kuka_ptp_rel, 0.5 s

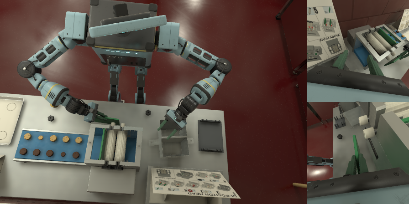R joints 86 53 -91 113 -80 34 -42, 420 -88 163, 5 76 -65, 100 -7 -1, 10. L joints 81 72 -60 118 -99 40 2, 537 264 328, 62 -54 -57, -66 -75 0, 58. Torso joints 456. Base. Camera 887 139 1506, -41 4 -91, -6 100 7

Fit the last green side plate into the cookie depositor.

R: PTP_REL {A1 12.22, A2 2.45, A3 3.11, A4 17.06, A5 -22.44, A6 5.64, A7 45.40}
R: GRIP(0.0)
L: PTP_REL {A1 -0.18, A2 -0.07, A3 -0.14, A4 -0.11, A5 -0.08, A6 -0.13, A7 -0.05}
SET_torso({t1 0.9})
